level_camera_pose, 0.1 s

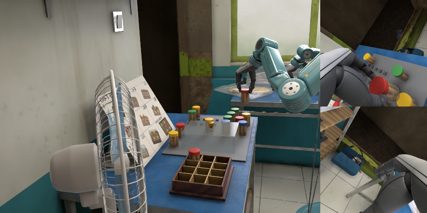R 680 431 1720, 5 100 -3, -91 6 41, 96, tips 15 -12 123, 21 106 124, 4 106 125. L 362 337 1364, 0 100 0, 69 0 -72, 20, tips 15 -22 124, 15 -70 125, 7 -44 67. Base. Camera 1300, -2 28 96, 100 6 0
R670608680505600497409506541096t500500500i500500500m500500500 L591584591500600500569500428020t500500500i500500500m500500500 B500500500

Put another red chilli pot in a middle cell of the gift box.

L584581579500600500574500433006t501489498i501510498m500500497
